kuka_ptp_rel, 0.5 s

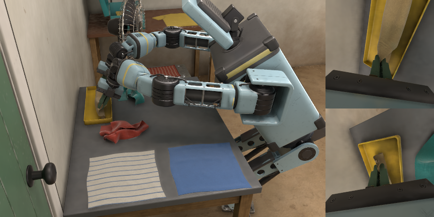R joints 129 24 -95 62 -100 62 -60, 766 -170 813, 48 11 -87, -85 -18 -49, 4. L joints 131 3 -97 58 68 -76 -18, 726 26 816, 50 12 -86, -84 -18 -51, 4. Torso joints 253. Base. Camera 382 1228 1554, 4 -85 -53, -100 -4 -2

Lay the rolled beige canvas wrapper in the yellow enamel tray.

R: PTP_REL {A1 -1.89, A2 -2.45, A3 -0.02, A4 -4.78, A5 -0.78, A6 -2.77, A7 -1.86}
R: GRIP(2.3)
L: PTP_REL {A1 -1.84, A2 -1.57, A3 -0.63, A4 -4.57, A5 -1.63, A6 2.66, A7 -1.86}
L: GRIP(1.0)
